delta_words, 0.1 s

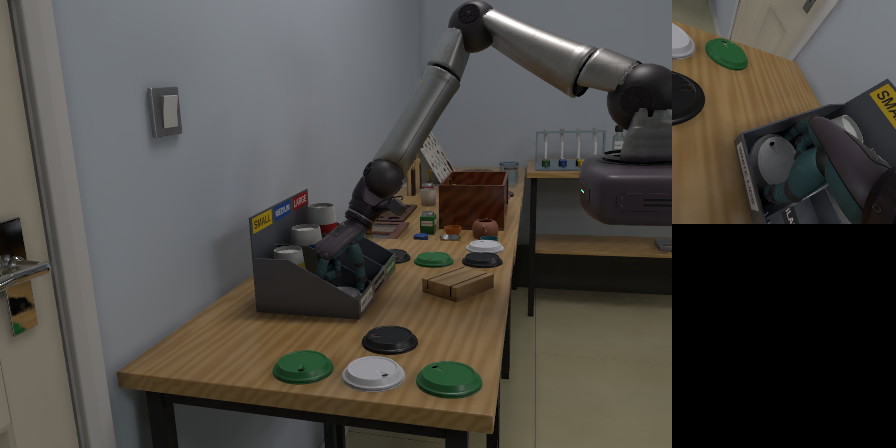R -13 392 1121, 0 100 0, -90 0 -43, 51, tips 15 1 124, 15 91 125, 6 44 66, -10 42 59, -22 41 54. Base. Camera 427, -1 22 97, 100 5 0

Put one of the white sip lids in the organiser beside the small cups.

R down 9 tipaway 0 close 15t500506500i500494501m500500500r500499501l500500500 B500500500
